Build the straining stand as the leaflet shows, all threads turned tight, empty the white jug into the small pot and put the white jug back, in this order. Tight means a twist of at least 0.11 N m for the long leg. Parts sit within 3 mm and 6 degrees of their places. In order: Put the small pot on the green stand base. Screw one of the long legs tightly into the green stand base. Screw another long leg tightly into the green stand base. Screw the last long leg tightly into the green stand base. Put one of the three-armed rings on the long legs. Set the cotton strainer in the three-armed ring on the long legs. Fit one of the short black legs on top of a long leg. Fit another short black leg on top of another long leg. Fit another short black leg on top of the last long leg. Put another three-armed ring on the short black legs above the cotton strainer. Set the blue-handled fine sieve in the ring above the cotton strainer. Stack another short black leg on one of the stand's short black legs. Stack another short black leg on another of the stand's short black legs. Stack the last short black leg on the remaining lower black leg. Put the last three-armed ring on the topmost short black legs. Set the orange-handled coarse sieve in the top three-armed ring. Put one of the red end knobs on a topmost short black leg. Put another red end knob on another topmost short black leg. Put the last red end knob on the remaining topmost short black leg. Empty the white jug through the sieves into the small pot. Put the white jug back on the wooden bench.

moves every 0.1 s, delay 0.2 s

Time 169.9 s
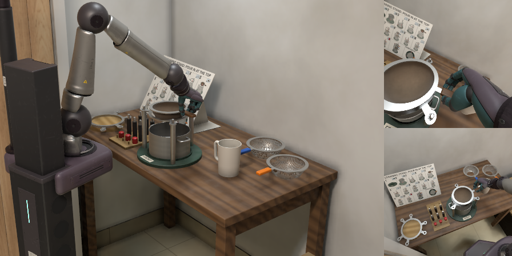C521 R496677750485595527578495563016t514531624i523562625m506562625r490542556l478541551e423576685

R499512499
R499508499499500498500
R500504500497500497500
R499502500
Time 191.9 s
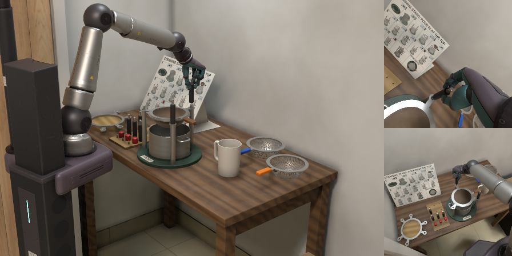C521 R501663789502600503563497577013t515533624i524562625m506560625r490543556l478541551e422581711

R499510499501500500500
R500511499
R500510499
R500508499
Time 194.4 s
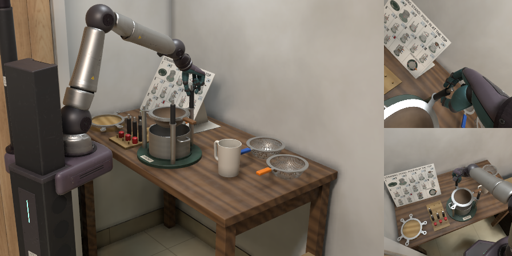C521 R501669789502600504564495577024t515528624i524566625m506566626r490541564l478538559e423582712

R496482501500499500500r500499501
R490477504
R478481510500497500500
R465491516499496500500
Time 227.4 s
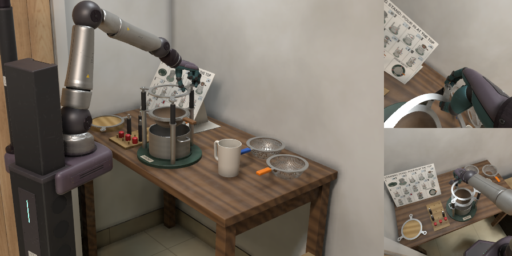C521 R498663787516598509577482561043t514518624i524576625m506576625r490543556l478542551e413578708

hold
hold
R499501498499499501500
R499503498499498501500
R499505499500500501500
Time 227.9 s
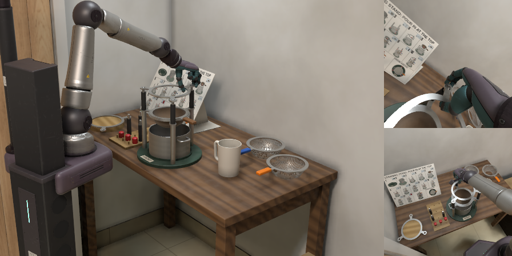C521 R498663787516598509577482561043t514518624i524576625m506576625r490543556l478542551e414578708

R500506499500502501500
R500506499
R500505499499500500500
R499504499
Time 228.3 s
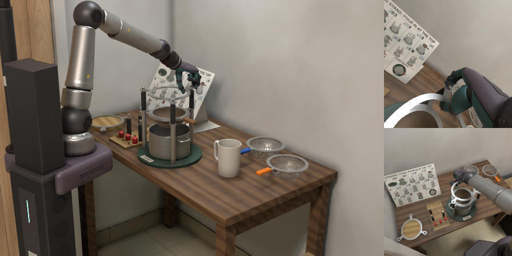C521 R498665787515598509577482561043t514518624i524576625m506576625r490543556l478542551e414579708

R499503499
R499501499500500501500
hold
hold
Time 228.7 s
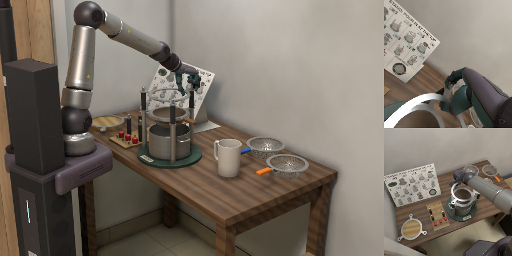C521 R498667787516598509577482561043t514518624i524576625m506576625r490543556l478542551e414579710

hold
R500499498500500500500t500513498i499493499m501494499
Rt501500500i500499500m500499500
R499499498t500498500i500502500m500502500
Rt500496500i500504500m500504500
Rt500495500i500506500m500506500r500499502l500499501
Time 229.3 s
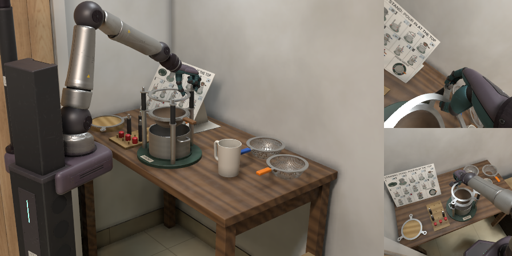C521 R498667787516598509577482561045t515517624i524577625m506577625r490543556l478542551e414579710

Rt500495500r501497503l501497503
Rt500497500i500502500m500501500r500498506l500499504
Rt500499500r500499504l501499503
Ri500499500l500501504
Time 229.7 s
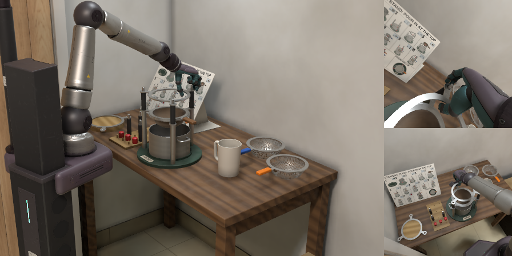C521 R498667787515598509577482561056t515512624i524583626m506583625r490541557l478540552e414579709

R498500497r500500502l501499504
Rr500500502l501499504
R498500497r500500502
Rr500500502
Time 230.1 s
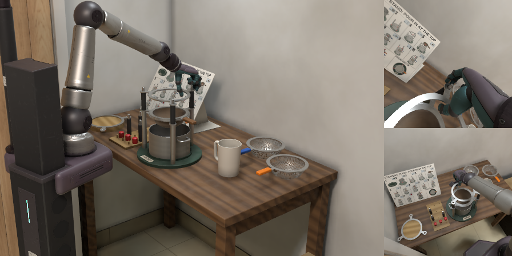C521 R498667787515598509577482561057t514511624i524582626m506582625r490540562l478540557e414579709

Rr500500502
Rr500500502
hold
Rm501500500
R500497499
R500493499
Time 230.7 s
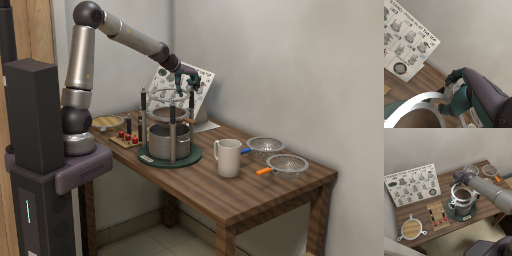C521 R498667787515598509577482561057t514511624i524582626m506583625r490540566l479539560e414579709

R500482498501501499500
R500471496501503499500m500499499
R502462487502508497500
R506458476503514495500m499500500
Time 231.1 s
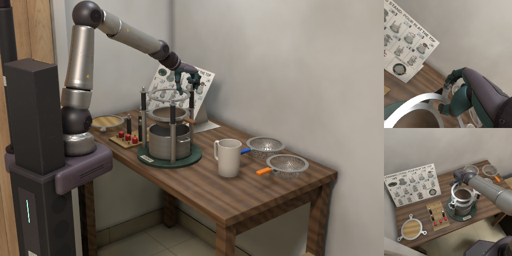C521 R498664786516598509578482560057t514511624i524582626m507583625r490540566l479539560e413578708

R514468461504521493500
R523483450505527492500
R533504445504531492500e482504515
R541521447503533493500e489512540
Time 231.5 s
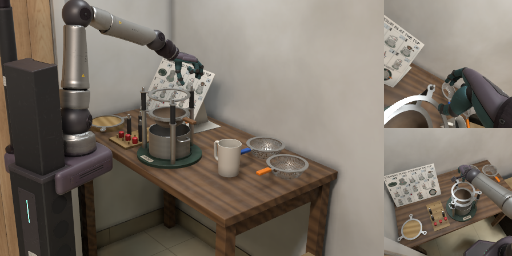C521 R501652778523597509586475545056t514511624i524582626m506582625r490540566l479539560e406576703

R548535454501534495500e499523563
R554542462501534498500
R558548471500534501500
R560551478501534505500
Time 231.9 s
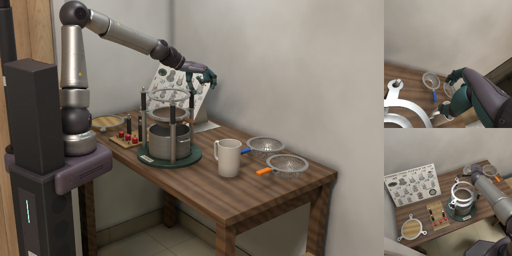C521 R514659761532595502594468510056t514511624i524582626m506582625r490540566l479539560e402579713

R560555484502534508500
R560557489504534511500
R558560493507534514500
R555562497510533516500
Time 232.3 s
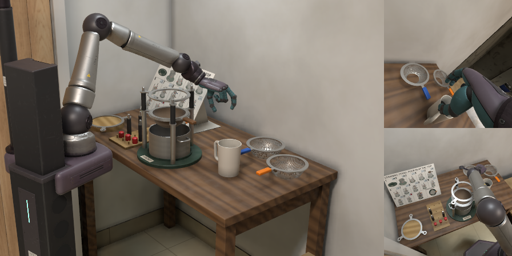C521 R534676754525596492592474472056t514511624i524582626m506582625r490540566l479539560e416593735

R547562499512532517500
R539559500513529516500
R526548500511522512500
R516534500509515508500
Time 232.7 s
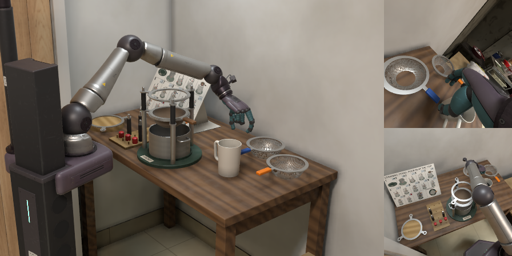C521 R552697753504600496577494436056t514511624i524582626m506582625r490540566l479539560e444613742

R507518500505508504500
R503507500503504502500
hold
hold
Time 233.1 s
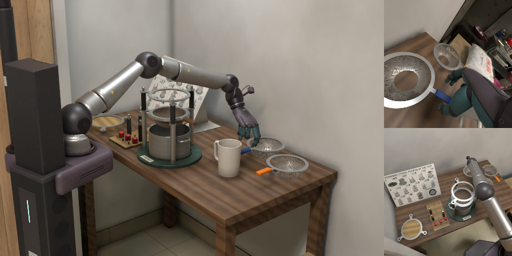C521 R557708753495600506564508424056t514511624i524582626m506582625r490540566l479539560e460628739

hold
hold
R499499499
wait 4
R499503500t501505500i500495500m500495500
R499508501
R499516501t500505500i500495500m500495500
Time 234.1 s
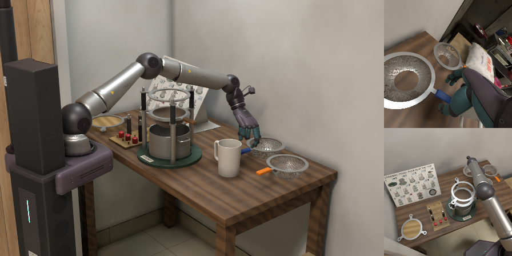C521 R557708753495600506564508423056t514511624i524582626m506582625r490540566l479539560e460629739

R499521501t500504500i500495500m500495500
R499520500t500504500
R499516499t500500499i500499500m501500500
R499508499t500506499i500496499m500497499r500500499l500501499
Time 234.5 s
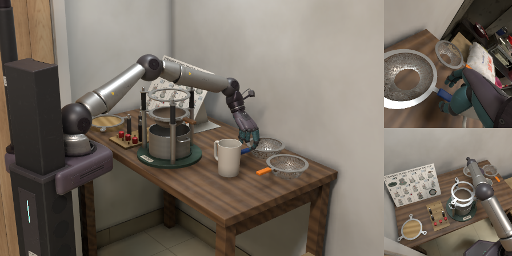C521 R557713754495600506564508423044t515517624i524576626m506576625r490540566l479539560e461631740

Rt500502500i500499500m500499500r500501500l500501500
Rt500506500i499497500m500497500r500500499l500500499
Rt500499501i500501501m500501501r500500501l500500501
Ri500501500m500501500
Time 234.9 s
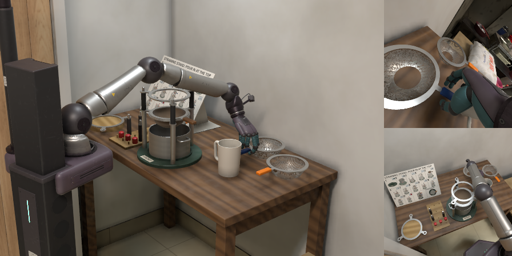C521 R557717754495600507564508423036t515521624i524572625m506573625r490540565l479539559e462633740

hold
Rt500512500i500487500m500488500
Rt500513500i500488500m500488500
Rt500512500m500488500
Rt501508497i499496498m500498498r500500499l500500499
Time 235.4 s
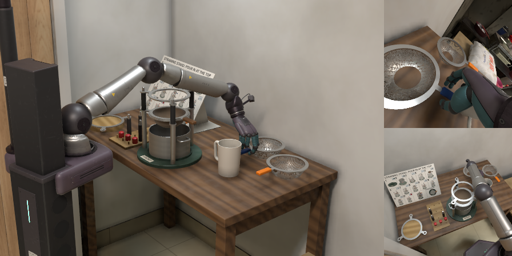C521 R557717754495600506564508423032t515523625i524570626m506571625r490540566l478539560e462633740

Rt502518493i498491496m500494496r500500497l501500497
Rt503526489i498487495m499490494
Rr500500497l501500497
R499496499501500498500i498486496m499489496r500500497
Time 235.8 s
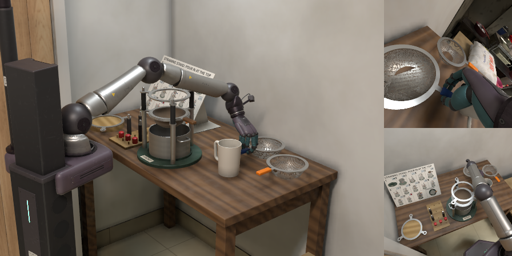C521 R557717754495600506564508423018t515531624i523563625m506563625r490540565l479539559e462633740

R498491499502499497500r500500497l500500498
R497482499503497497500r500500497l500500498
R496471498504493496500
R495460497504488496500i498485494m500489495r500501497l500501498
